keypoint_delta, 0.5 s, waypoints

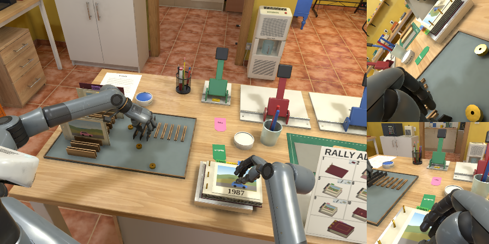R 205 734 577, -57 82 8, 16 1 99, 12, tips 17 33 123, 25 62 125, 6 61 124, -13 40 66. L -140 801 866, 10 97 20, -98 7 17, 13, tips 16 -32 124, 25 -61 125, 6 -61 125, -13 -40 67. Base. Camera 870, 2 65 76, 100 -3 0

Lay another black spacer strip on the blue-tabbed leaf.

R499500500501501496503501505t500500500i500501500r500500499 L506537508501501498501501498t500500500i500500500m500500500r500500500
